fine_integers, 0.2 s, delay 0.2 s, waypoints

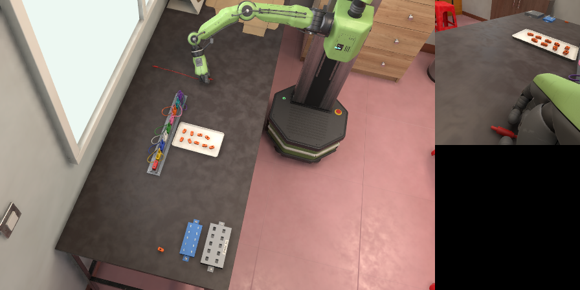R 366 -611 3, -9 35 -93, 97 24 0, 10, tips 17 29 107, 17 65 108, 6 44 74, -10 41 66. Base. Camera 1790 -309 1669, -53 -8 -84, -26 96 7
36575,-61058,292,-17427,-22326,-3257,986,1730,2936,10651,1746,6494,10788,630,4350,7410,-993,4051,6579,0,0,0

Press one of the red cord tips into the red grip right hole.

36606,-61142,-708,-17518,-22437,-3103,467,1730,3236,10651,1746,6194,10788,630,4350,7510,-996,4078,6491,4,0,1
